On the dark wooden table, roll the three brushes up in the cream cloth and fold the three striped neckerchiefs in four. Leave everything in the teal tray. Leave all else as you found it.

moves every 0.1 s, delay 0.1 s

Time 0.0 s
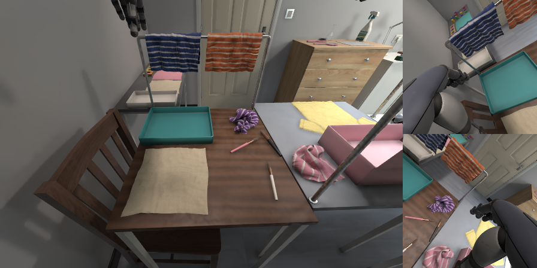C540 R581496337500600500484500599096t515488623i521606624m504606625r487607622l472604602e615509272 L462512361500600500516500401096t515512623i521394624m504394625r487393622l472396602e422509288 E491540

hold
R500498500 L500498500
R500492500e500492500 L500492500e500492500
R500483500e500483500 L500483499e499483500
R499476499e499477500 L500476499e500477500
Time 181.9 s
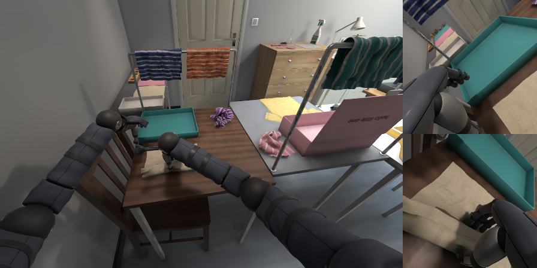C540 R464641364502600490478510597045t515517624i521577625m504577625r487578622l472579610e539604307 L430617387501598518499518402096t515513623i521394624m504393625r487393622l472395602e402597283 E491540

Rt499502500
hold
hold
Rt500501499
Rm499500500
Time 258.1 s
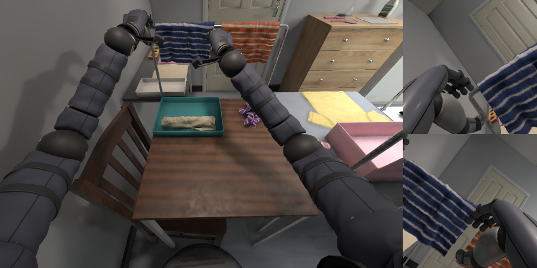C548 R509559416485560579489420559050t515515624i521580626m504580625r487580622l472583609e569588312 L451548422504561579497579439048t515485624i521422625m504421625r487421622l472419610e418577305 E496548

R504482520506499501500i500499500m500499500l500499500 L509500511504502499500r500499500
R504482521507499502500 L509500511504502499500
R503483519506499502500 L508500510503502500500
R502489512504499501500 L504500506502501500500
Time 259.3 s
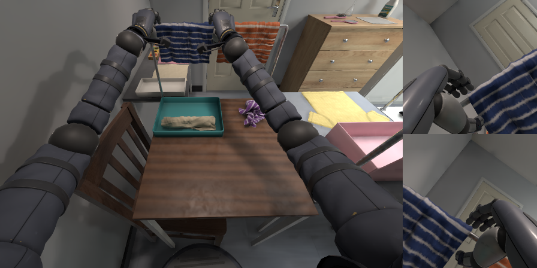C548 R511548430481548586490413547051t515514624i521579626m504579625r487580622l472582609e563580316 L456548430508554584495584446049t515485624i521421625m504421625r487420622l472419610e424575308 E496548

R496500514 L506500516
R497498511 L504502510
R497498508 L501503504
R498499507 L499504502
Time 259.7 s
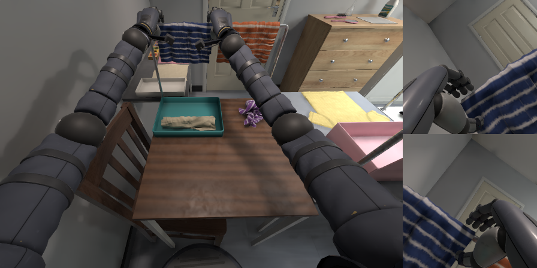C548 R509548436481549585490413547051t515514624i521579626m504579625r487580622l472582609e558575317 L458549436508555583495584446049t515485624i521421625m504421625r487420622l472419610e431568310 E496548

R498500506 L499504501
R499499504 L500502498
L500501494
L500500493
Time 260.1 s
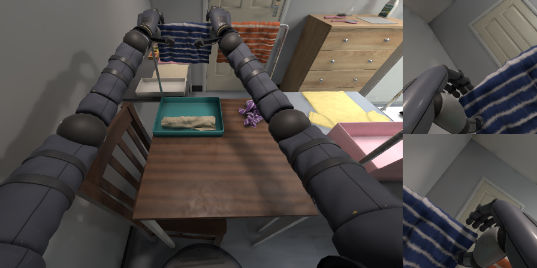C548 R509548438481549585490413548051t515514624i521579626m504579625r487580622l472582609e555572318 L458550436509554583495584446049t515485624i521421625m504421625r487420622l472419610e431569310 E496548

L500501493
L500501493
L500502494
L500499496
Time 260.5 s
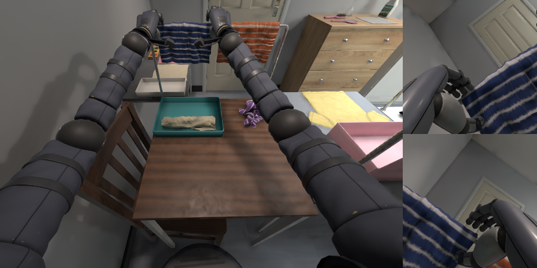C548 R509548438481549585490413547051t515514624i521579626m504579625r487580622l472582609e555572318 L458550433508554583495584446049t515485624i521421625m504421625r487420622l472419610e429573309 E496548

L500495498
L500493499
L500493500
hold
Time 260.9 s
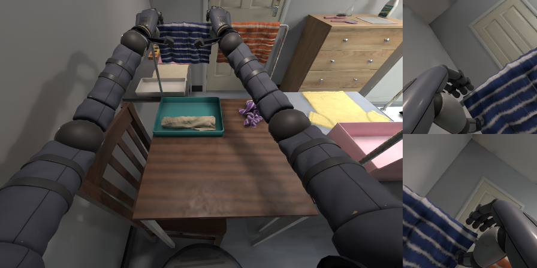C548 R509548438482549585490413547051t515514624i521579626m504579625r487580622l472582609e555572318 L458548432509554584495584446049t515485624i521421625m504421625r487420622l472419610e428573309 E496548

hold
hold
R500500503t500503500i500498500m500499500r500498500l500499500 L501500505499500500500t500499500i500501500m500501500r500501500l500501500
R499500507t500510499i500495499m500497499r500497500l500497500 L501500511i499500500m501500500r500503500l500502500
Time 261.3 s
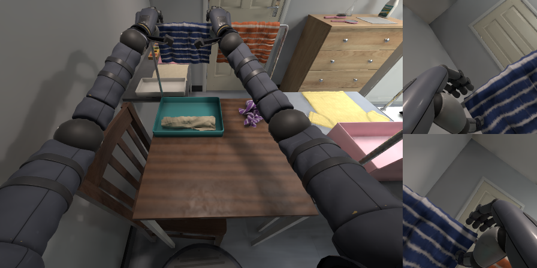C548 R509548438482549585490413547051t515514624i521579626m504579625r487580622l472582609e555572318 L458548433508555583495584446049t515485624i521421625m504421625r487420622l472419610e428572309 E496548

R499499509t500505500i500497500m500499500 L502499514499500500500t501492500i500504500m500502500
R499499509t501514498i500492499m500495500r500497500l500497500 L501500514498500500500t500497500i500503500m500503500r500503500
R499499508t500501500i500499500m500500501r500495500l500495500 L501499513t501489499i500506500m500504500l500502500
R498499507t500496500i500501500m500498500r500499500l500499500 L501499511499500501500t500501500i500501500m500502500
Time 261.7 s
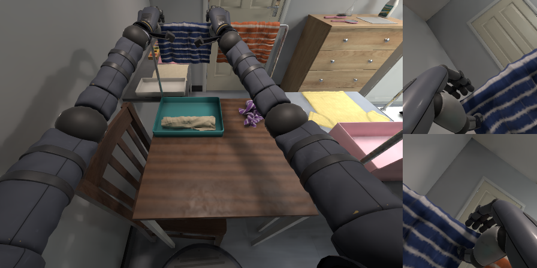C548 R508548442482549585490413548035t516525624i521572625m504576625r487577622l472578609e552568319 L458548438508557582495582444042t515480624i521425625m504423625r487423622l472421610e433565311 E496548

R499499504 L500499507
Li500498500
R500500500
Rt500502500i500498500m500498500r500497500l500498500 Lr500504500l501503500
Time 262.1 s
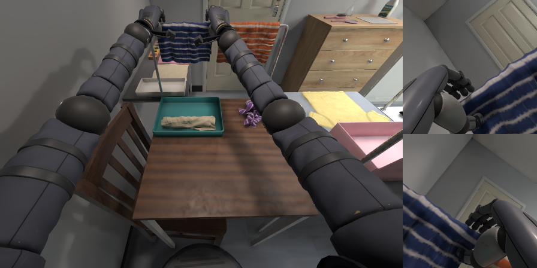C548 R508548443482549585490413547042t515518624i521575625m504575625r487576622l472578609e549566319 L459548441508557582494582443041t515481624i521425625m504425625r487424622l472422610e437558312 E496548

Rt500508499i500495499r500494500l500494500 Lt500492499i500504499m500502499r500506500l501506500
Rt500502500i500498500r500498500l500498500 Lt500498500i500502500m500502500r500502500l500501500
Rt500510498i500494499m500497499r500495500l500495500 Lt501489499i500505500m500503500r500503500l500503500
Rt500500501i500499501m500497500r500499500l500499500 Lt500500501i500501501r500501500l500501500
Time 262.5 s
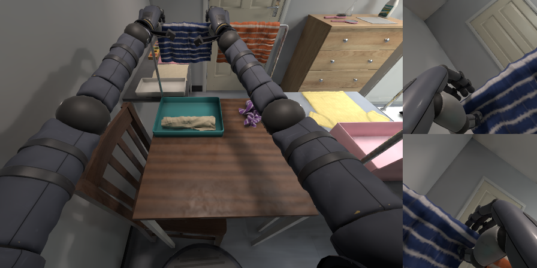C548 R508548444482549585490413547035t515523624i521572625m504573625r487572622l472574609e549566319 L459548441508557582494582443035t515477624i521427625m504426625r487428622l472426610e437558312 E496548

Rt500509499i500495500m500497500r500496500l500496500 Lt500495500i500503500r500504500l500504500
Rt500497501i500501500r500501500l500501500 Lt501484496i500509498m500506499r500504500l500505500
Ri500501500 Lt499502500i500501500m500502500r500499500l500499500
Rt500498501i500500501m500498500r500499500l500499500 Lt499504501i500501501m500503501r501500500l500500499
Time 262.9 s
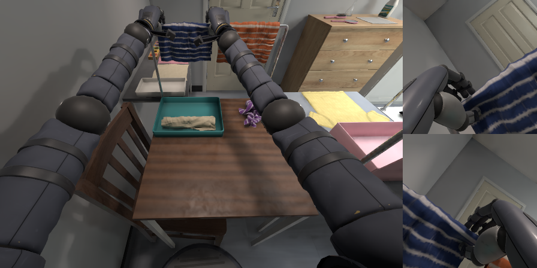C548 R508548444482549585490413547028t515527624i521569625m504570625r487570622l472572609e549566319 L459548441508557582494582443019t516466623i521434624m504431625r487432622l472430610e437558312 E496548

Rt500505499i500496500m500499500r500494500l500494500 Li500498501m500501501
Rt500501500i500498500m500498500r500498500l500498500 Lr500501500l500501500
hold
Rt500500501i500499500m500497500r500499500l501500500 Lt500499500m500501500r500504500l500504500
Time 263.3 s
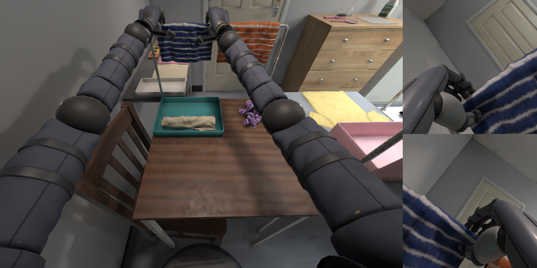C548 R508548444482549585490413547025t515528624i521567625m504569625r487566622l472568609e549566319 L459548441508557582494582443027t515474624i521432625m504432626r488431622l472429609e437558312 E496548

Rt500507499i500495499m500499500r500495500l500495500 Lt501492498i500503499m500503499r500507500l500507500
Rt500502500i500498500m500498500r500498500l500498500 Lt500498500i500502500m500502500r500502500l500502500
Rt501510498i500494499m500497500r500495500l500495500 Lt501492498i500504499m500503499r500503500l500503500
Rt502519493i499490497m500494498 Lt501485495i500508498m500504498r500502500
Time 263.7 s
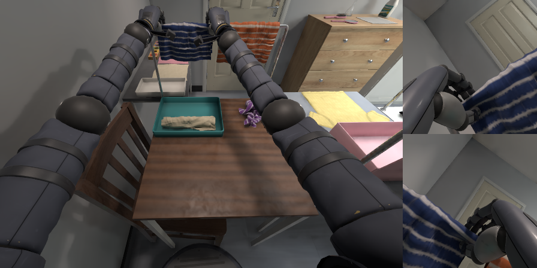C548 R508548444482549585490413547020t515530624i521564625m504566625r487564622l472566609e549566319 L459548441508557582494582443021t515470624i521434625m504434625r488436622l472434609e437558312 E496548

Rt500497501i500502500m499500500r500502500l500502500 Lt500498500i500501500m500501500
Rt499493502m500502501 Lt499507502i500497501m500499501r500497500l500497500
Rt498490503 Lt499509502
Rt499495501 Lt500506501i500498501
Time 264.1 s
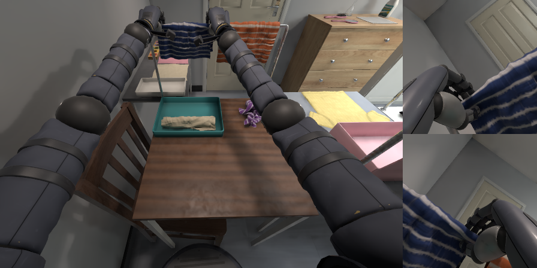C548 R508548444481548585490413547020t515530624i521564625m504565625r487565622l472567609e549566319 L459548441508557582494582443019t515469624i521435625m504436625r488436622l472434609e437558312 E496548

Rt500499500 Lt500501500m500499500
Rt500507500i500497501m500495500r500495500l500495500 Lt500495500i500503500m500504500r500505500l500505500
Lt500494500i500506500m500505500
Rt500507500i500495500m500494500r500494500l500495500 Lm500505500r500505500l501506500
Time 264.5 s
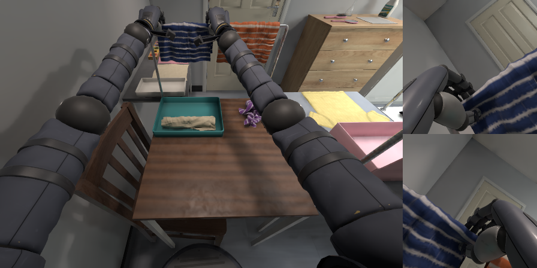C548 R508548444482549585490413547019t515530625i521564626m504563626r487564622l472565609e549566319 L459548441508557582494582443019t515470624i521436625m504437625r488437622l472435609e437558312 E496548

Rt500507500i500493500m500494500r500494500l500494500 Lt500496500i500505500m500505500r500505500l501506500
Rt500507500i500493500m500494500r500494500l500495500 Lt500496500i500507500m500506500r500505500l500505500
Rt500507499i500494500m500494500r500494500l501494500 Lt500496500r500505500l500505500
Rt500504498i500493499m500494499r500494500l501494500 Lt500495500i500509499m500507499r500506500l500505500
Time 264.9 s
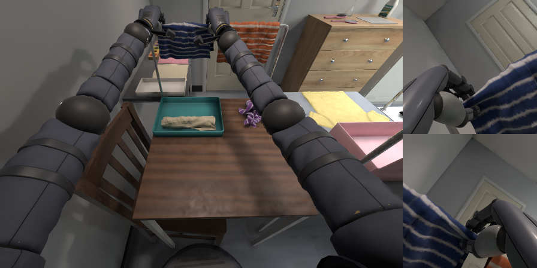C548 R508548444482549585490413548007t515535626i521558626m504556626r487556622l472559609e549566319 L459547441508557582494582443012t515467625i521439627m504441627r487442622l472442609e437558312 E496548

Rt500504498i500492499m500494499r500494500l500494500 Lt500493499i500505498m500508498r500501499l500505500
Ri500491498m500494499r500494500l500495500 Lt500497499m500506498r500501499l500505500
Rt500504499i500496498m500494499r500495500l500495500 Lt501490497i499509497r500503499l500505500
Rt500508498i499492498m500499499l501499500 Lt501486496i499512497m501507497r500502499l501501500
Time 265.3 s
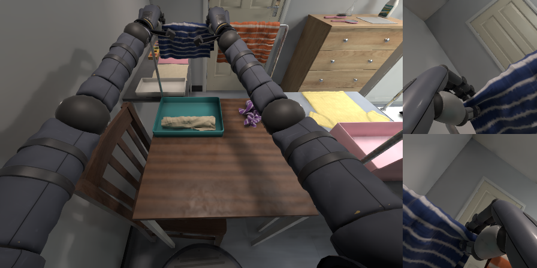C548 R508548444481548586490412547006t515532626i522556627m504551626r487549622l472552610e549565319 L459547441508557582494582443011t515467625i522440626m503442627r487443622l472447610e437558312 E496548

Rt501513496i499490497m500498498l501498499 Lt502482494i499514496m501507496r501503499l501502499
Rt501518495i499488496m500497498l501497499 Lr501503499l501503499
Rt502519494i498486495m500496498r501498498l501498499 Ll500502499
hold
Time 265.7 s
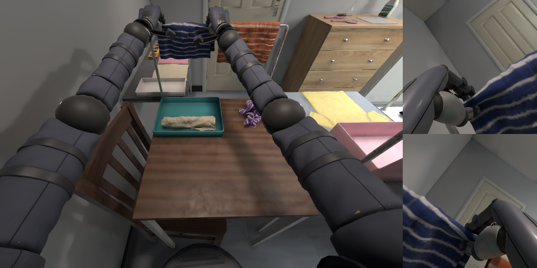C548 R508548444481548586490412547006t515532626i522556627m504550625r487547622l472551610e549565319 L459547441508557582494582443010t515467625i522441627m504442627r488444622l472448610e437558312 E496548

Rl501498499 Ll501502499
Rl501499500
Rt502520494r500499500 Lt501483495
Ll500502500
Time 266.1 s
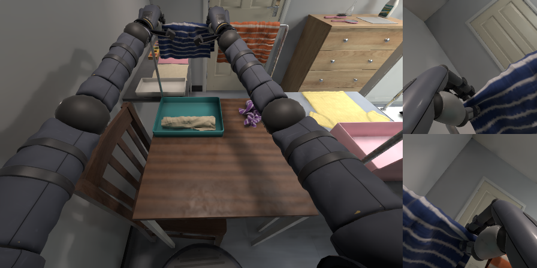C548 R508547444481548585490412547006t515532626i521556627m504550625r488547621l472551610e549565319 L459547441508557582494582443010t515467625i522441627m504442627r488444622l472447609e437558312 E496548

Rl501498499
hold
Rr500498499
Ll501503499
Rt502518495i500487496l501499500 Lt501485495i498512496m500507497
R500501497t501517495i500488496m501498499r501499500 L500501498t501486496
R501500497t501515496i499489496 L500500497t501487497i499511497
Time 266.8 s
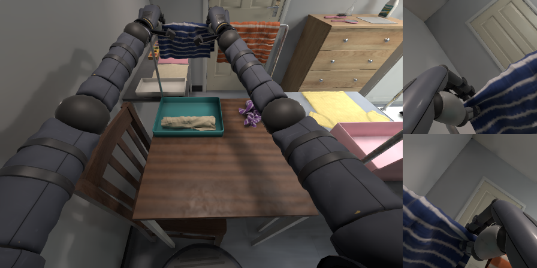C548 R508547444481548585490412547006t515532626i521556627m504550625r487547622l472551609e549565319 L459547441508557582494582443010t515467625i522441627m504442627r488444622l472448610e437558312 E496548

R500499496 Lt501488497m500506498l501502499
R501499495t501514496i499490497r500499499 L499499496i500510497
R501499494m500498499 L499499495t501488497
R501498494t501514497
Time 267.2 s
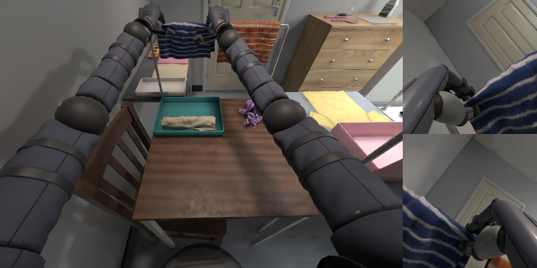C549 R508547443481549585490413547007t515532626i521556627m504550625r488547622l472551610e550566319 L459547440508557582493582443010t515467625i522441627m503442627r488444622l472448610e436559311 E496548

R501497493t500513497 L500498494
R501497492 L500497493
R501496492
R501496491 L500496492t500489497
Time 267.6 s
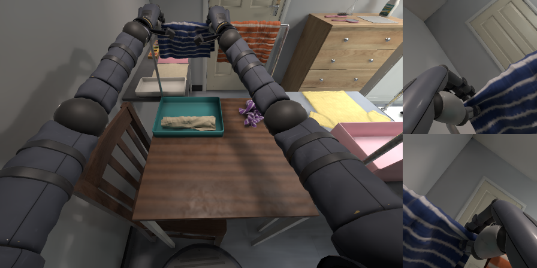C549 R508547442481549585490413548007t515533626i522557627m504551626r487548622l472552610e551566318 L459547440508557582494582443010t515467626i522441627m503442628r487443623l472448610e435560310 E496548

R501495490 L499495491
L499495491m501507497
hold
hold
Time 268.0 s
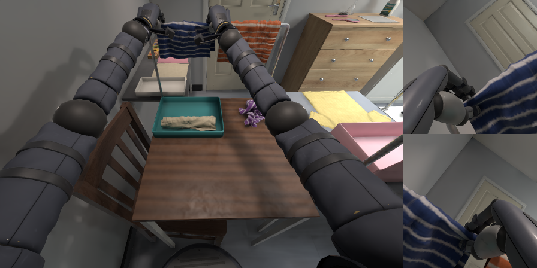C549 R508548441481549585490413548007t515533626i522557627m504551626r487548622l472552610e552567317 L459547439508558581494582443011t515467626i522441627m503442628r487443623l472448610e434561309 E496548

hold
R501496492t500514496i498488496 L500497493t500487497i498512497
R500497494t501518494i498486495m500495497l500497499 L500498495t501483495i498514496m501508496
R500499496t501520494i498485495m500495498 L500500496t501481494i498514495m501508496
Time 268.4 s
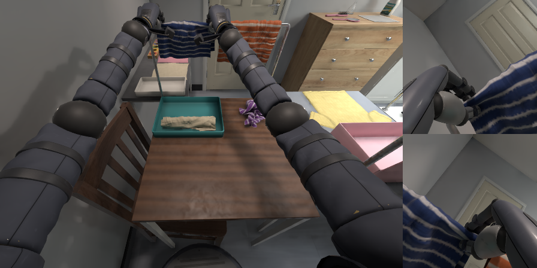C549 R508547441481549585490413548007t515532626i522557627m504551626r487548622l472552610e552568317 L459547438508558581494582443011t515467626i522441627m504442628r488444623l472448609e434561309 E496548

R500500497t501520494 L500501498i499515495m501509496
R500500498t501515495i499491497m500499498r500502499l500501500 Lt501486495i499511496m500506496r500502499l499498500
Rt500507497i499498498m500506499r500507500l500507500 Lt500495498i500503498m500501498r500497499l499492501
Rt500501499i500505499m500510500r499514502l500511500 Lt500501499i500496499m500497498r500495500l500490500
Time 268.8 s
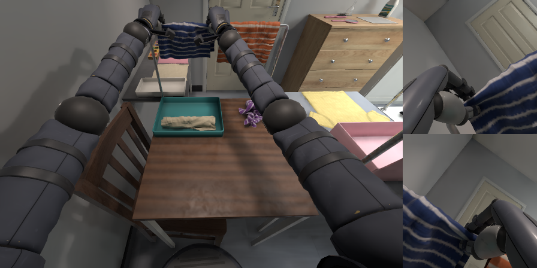C549 R508547443481549585490413547006t515532626i522556627m504550626r487548622l472552610e549565319 L459547441508557582494582443010t515466625i521441628m504442627r487443623l472448609e436559312 E496548

R500500497t500500499i499505499m500510501r500511500l500510500 L500500498m500497498r500495499l500492500
Ri500509498m500506500r500507499l501505499 Lt500502499i500500498l501494499
Ri500504498m500502500l501503499 Lm500499499r500499499
Ri500500499 Lt500501500
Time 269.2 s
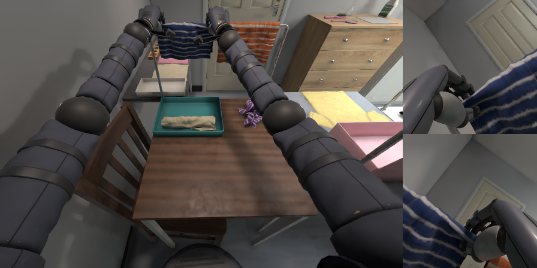C548 R508547443481548585490413547015t515532625i521561626m504561626r487561622l472562610e550566319 L459547441508557582494582443015t515467624i521437626m504438625r487438622l472438609e436559312 E496548

Rt500501499 Li499502499m500501500
L500500499i499501499m500499500r500503500l500503500
R500499498t500501500 L500499498t500494499i500504499m500501500r500505500l500505500
R501498497 L500498498t501489497i500506499m500502499
